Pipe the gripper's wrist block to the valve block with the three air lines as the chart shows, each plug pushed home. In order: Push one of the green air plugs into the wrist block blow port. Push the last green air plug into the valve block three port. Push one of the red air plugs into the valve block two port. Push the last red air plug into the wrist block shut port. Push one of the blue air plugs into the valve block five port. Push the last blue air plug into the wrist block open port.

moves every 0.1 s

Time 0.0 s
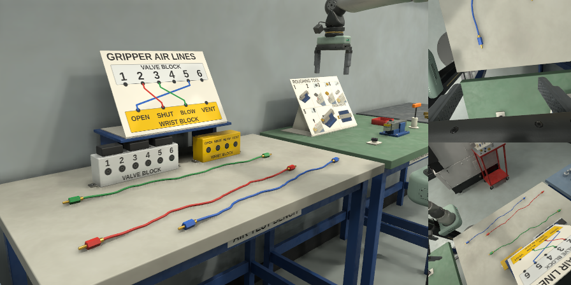C514 R609518583500600500436500577110e675457521

hold
B503500498
B509500493
B519500486
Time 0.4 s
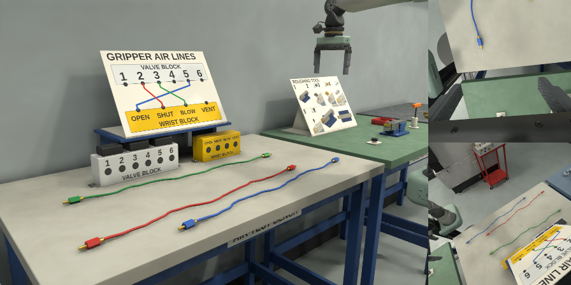C514 R608518583500600500437500578110e674457520

B529501479
B537502472
B545502466
B552504462
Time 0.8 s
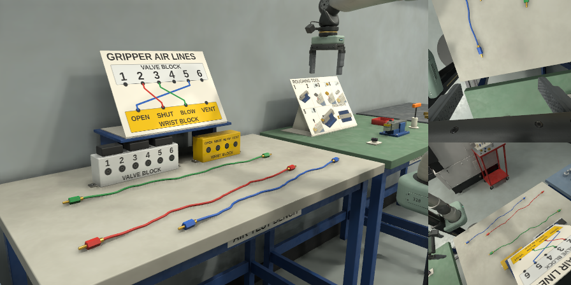C514 R602518580500600500444500583110e662457511

B557506458
B561508454
B564511452
B565514451
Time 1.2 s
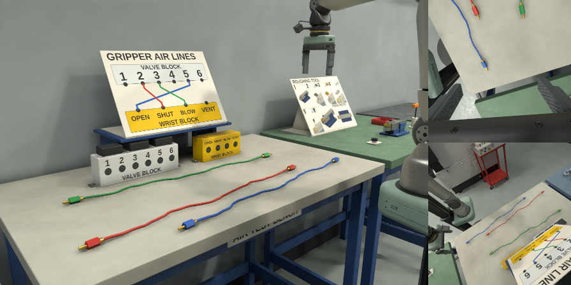C514 R591518571500600500457500590110e642457496

B564517452
B562518452
B559519454
B553520458
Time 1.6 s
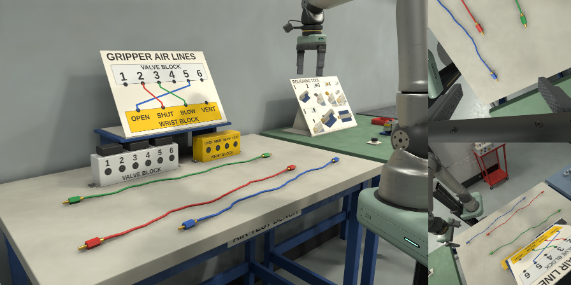C514 R583518561500600500471500596110e622457480

B547520462
B540518467
B533516472
B525514478
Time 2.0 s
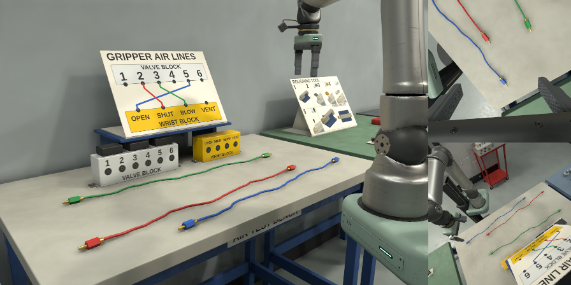C514 R578518554500600500480500598110e608457468

B517510485
B509504493
hold
hold
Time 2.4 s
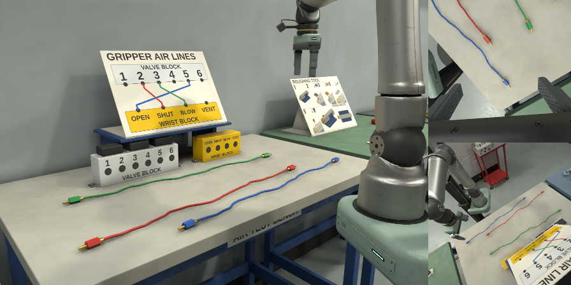C514 R577518552500600500482500598110e604457465

hold
hold
hold
hold
R496506503500503500460
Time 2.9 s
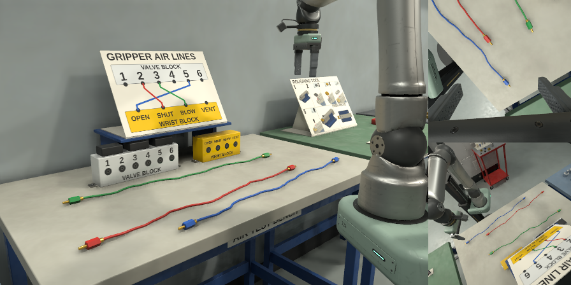C514 R577518552500600500482500598110e604457465

R493512505500506501460
R492514506500510502460
R492513505500515503500
R492513505500517503460
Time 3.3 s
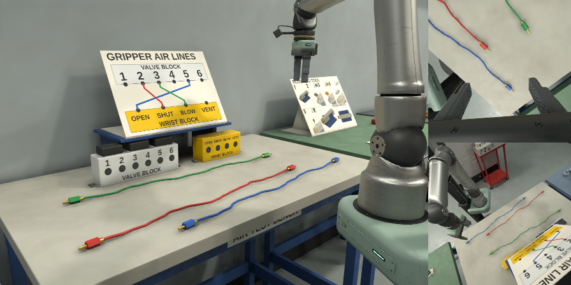C514 R574523554497600500498500600070e603457468

R492514506500517503466
R491514507500518503500
R491514506501518503500
R491514506501517503500
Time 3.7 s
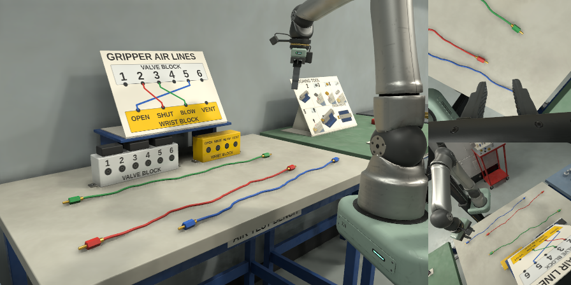C514 R570529556494600501522500598036e602458471

R492514506501517503500
R492514507501518503500
R492514506502518502500
R492514507502518502500
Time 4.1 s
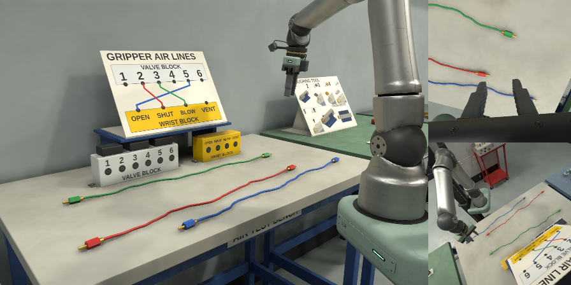C514 R566536559490599506551500586036e601459472

R492514507502517503500
R493514507502517503500
R492514506502518502500
R492515506502518502500
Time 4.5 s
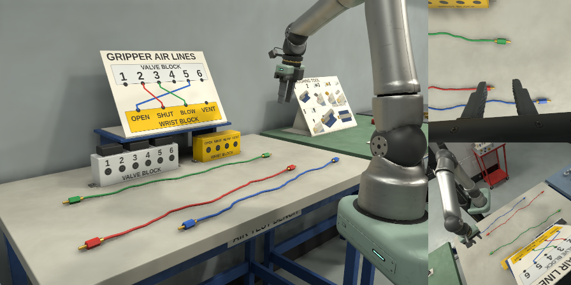C514 R563542562489599511572500569036e599459474

R493514506503518502500
R493514506503517501500
R493514507502517501500
R493514507502518502500
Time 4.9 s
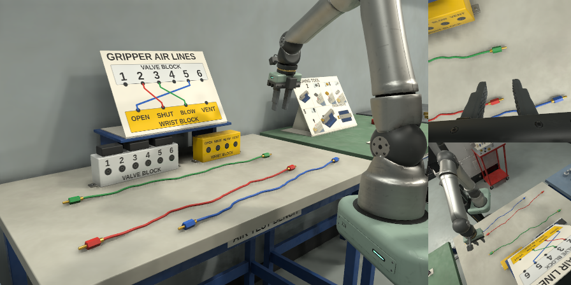C514 R560548565490598517587500550036e597460476

R494515506503518502500
R494515506503517501500
R493514506503517500500
R494514506503518500500
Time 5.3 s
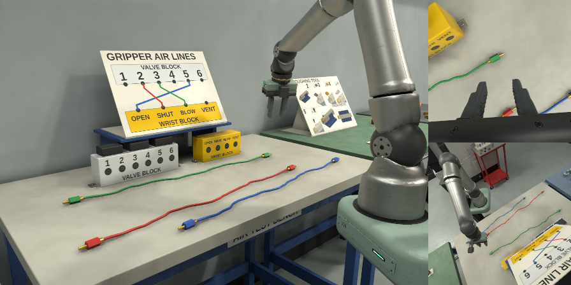C514 R557555568494597523597500524036e593461479

R494515505503518501500
R495515506503518500500
R495515506503518500500e489505508
R495515505504517500500
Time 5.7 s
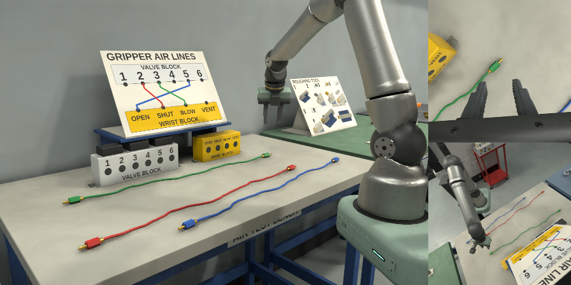C514 R554562571502596529600500493036e588463482

R495515505503517499500
R494515504503518499500
R496515505503518499500
R497515505503518499500
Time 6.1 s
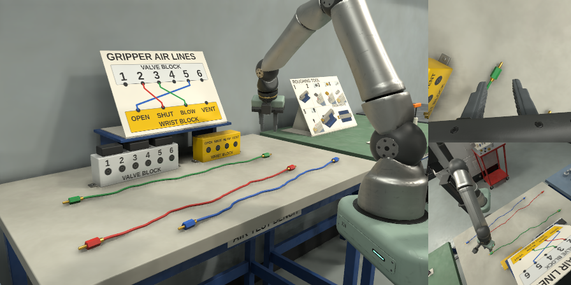C514 R552568572510594531595500470036e580467485

R496515504503518499500
R496515503503517499500
R497515504503517499500
R497517504502518498500
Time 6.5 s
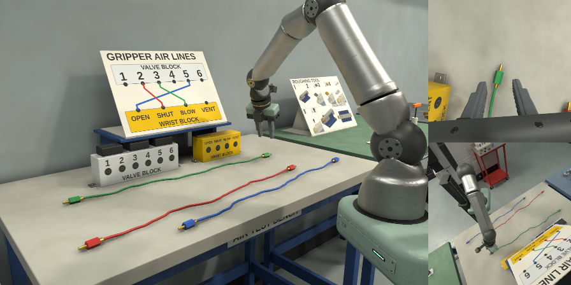C514 R550576575522593531582500442036e570472488

R497516502502518498500
R498514501502516498500
R499513501502513498500
R499513501501509499500
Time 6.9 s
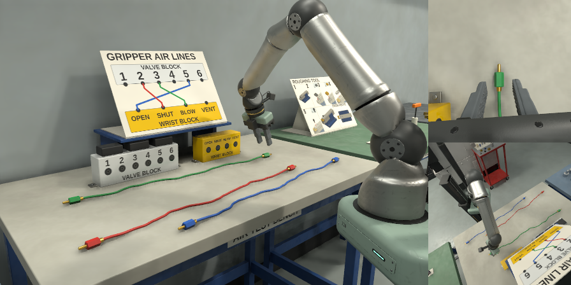C514 R549582575532591527565500424036e561479490

R500510500501506499500
R500505500
hold
hold
hold
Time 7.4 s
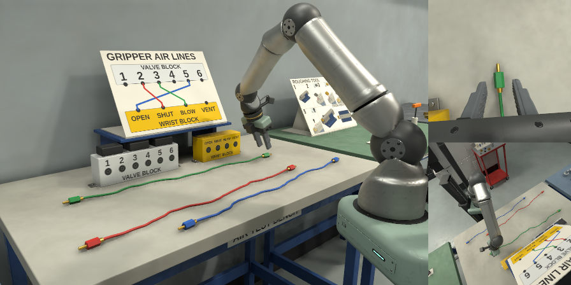C514 R549585575534590526561500421036e559481491

hold
R503513503e500505508
R505525505
R505523505
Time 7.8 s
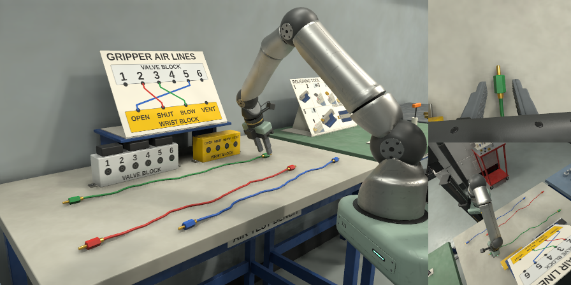C514 R551592577534590526561500421036e558483494

R503515502
R502507501
hold
hold
hold
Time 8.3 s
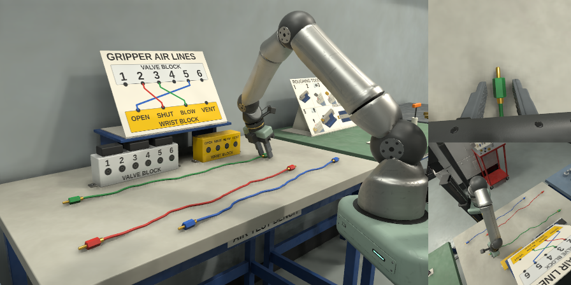C514 R551594577534590526561500421036e557485496

R500500500500500500464
hold
hold
hold
R500499500500499500500
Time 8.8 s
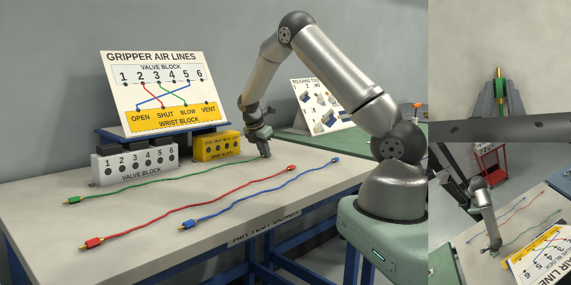C514 R551594577534590526561500421017e557485496

R504491500500497500500
R510483501500494500500
R518481502500489500500
R523484503499485500500
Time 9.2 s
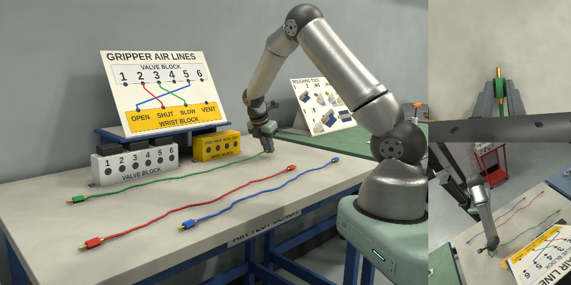C514 R556589578531590529569500427017e562480493

R526486503500483500500
R527488503500483500500
R528490502500484500500
R528492502500484500500
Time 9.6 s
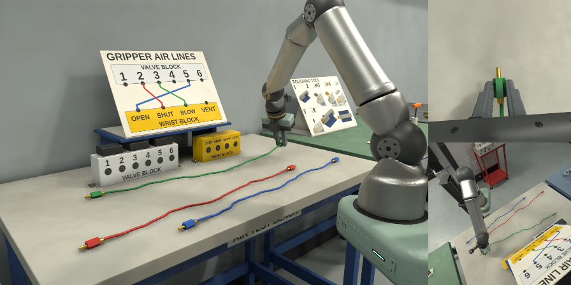C514 R568583579522590536585500447017e574472491

R524493501500485500500
R519494501500488500500
R511496500500493500500
hold
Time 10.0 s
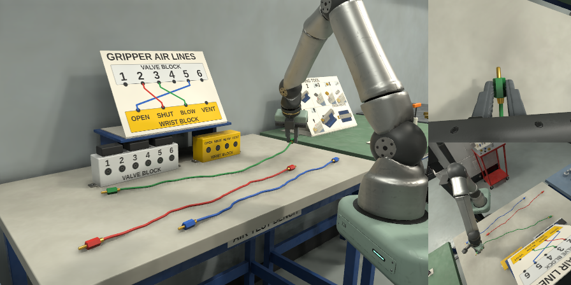C514 R576581580515590540593500463017e583468490

R500500500
hold
hold
hold
R505497497500495500500
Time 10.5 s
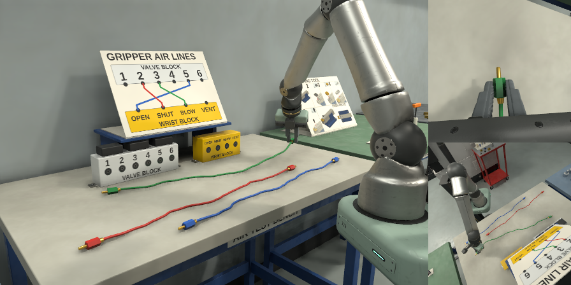C514 R576581580515590540593500463017e583468490

R507494494500488500500
R492494491500484500500
R474498490499483500500
R466500491499482500500
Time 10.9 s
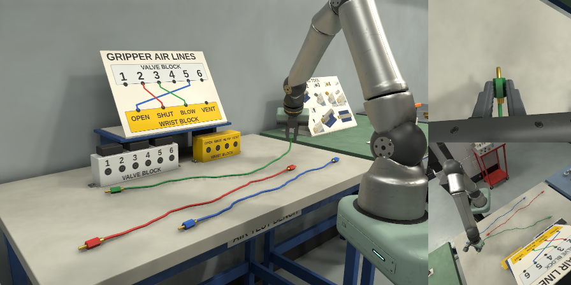C514 R572579576507591542599500485017e588465487

R466501492500481500500
R464502492500481500500
R464502492500482501500
R465502493500482501500
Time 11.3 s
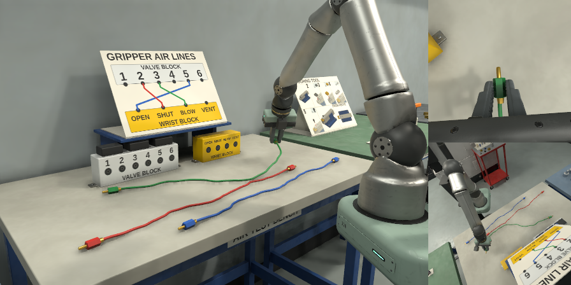C514 R557579572494591542599500514017e588465487

R465502493500481500500
R464503494500481500500e505504511
R464504494500481501500
R465504495500481501500
